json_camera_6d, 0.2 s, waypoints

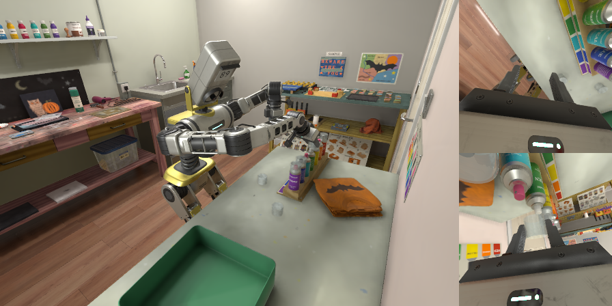R 378 -46 1060, 58 42 70, -61 -34 71, 40. L 218 -111 1164, 4 89 45, 17 44 -88, 61. Base. Camera 632, -4 -89 -45
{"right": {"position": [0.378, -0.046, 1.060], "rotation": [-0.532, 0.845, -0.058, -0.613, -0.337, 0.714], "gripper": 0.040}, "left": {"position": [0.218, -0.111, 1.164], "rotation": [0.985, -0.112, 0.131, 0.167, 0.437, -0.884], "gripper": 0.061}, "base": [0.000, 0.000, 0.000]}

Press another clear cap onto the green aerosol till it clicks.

{"right": {"position": [0.380, -0.035, 1.080], "rotation": [-0.523, 0.850, -0.066, -0.627, -0.331, 0.706], "gripper": 0.035}, "left": {"position": [0.218, -0.111, 1.164], "rotation": [0.985, -0.112, 0.131, 0.167, 0.436, -0.884], "gripper": 0.061}, "base": [0.000, 0.000, 0.000]}
